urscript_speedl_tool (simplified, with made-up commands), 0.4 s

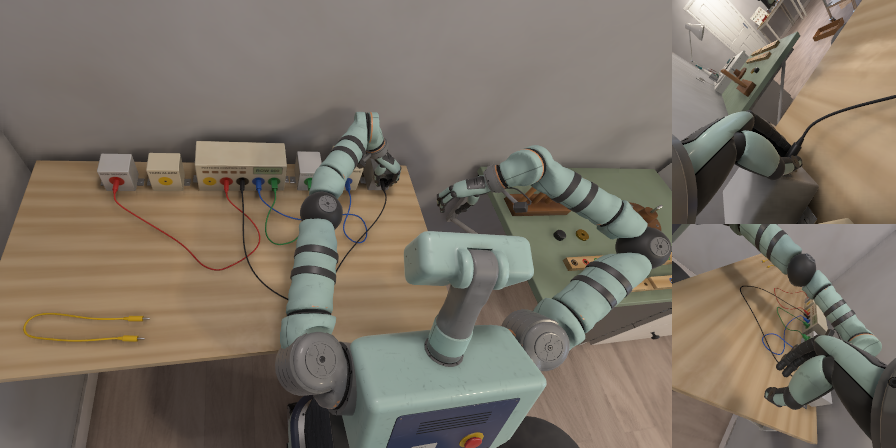R 423 690 555, 0 100 0, -100 0 9, 26, tips 13 20 104, 18 59 105, 4 59 105. L 293 805 713, 0 100 0, -99 0 10, 11, tips 16 -28 104, 14 -53 105, 3 -50 105. Base. Camera 1653, 16 81 56, 98 -19 0

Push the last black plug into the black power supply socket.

right: speedl(in_tool([0.000, 0.000, 0.000, 0.00, 0.00, 0.00]), a=5)
right: rq_move(171)
right: set_thumb([0.000, 0.000, 0.000])
right: set_index([0.000, 0.000, 0.000])
right: set_middle([0.000, 0.000, 0.000])
left: speedl(in_tool([0.000, -0.001, -0.001, 0.00, 0.00, 0.00]), a=5)
left: rq_move(176)
left: set_thumb([-0.009, 0.008, 0.001])
left: set_index([0.012, -0.001, 0.001])
left: set_middle([0.003, -0.007, 0.001])
set_base([0.000, 0.000, 0.000])
